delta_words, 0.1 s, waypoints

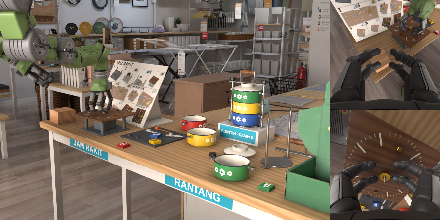R -276 382 1680, 0 100 0, 29 0 96, 34, tips 18 -25 131, 18 25 131, -18 25 131, -18 -24 131. L -532 265 1783, 78 62 13, 17 0 -99, 21, tips 18 18 147, 18 -18 147, -18 -18 147, -18 18 147. Base. Camera 462, 0 22 98, 100 0 0

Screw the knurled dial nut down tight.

R near 12 ccw 40 close 1t500500500i500500500m500500500r500500499 L right 0 tipright 1 open 1t500500499i500500499m500500499r500500500 B500500500
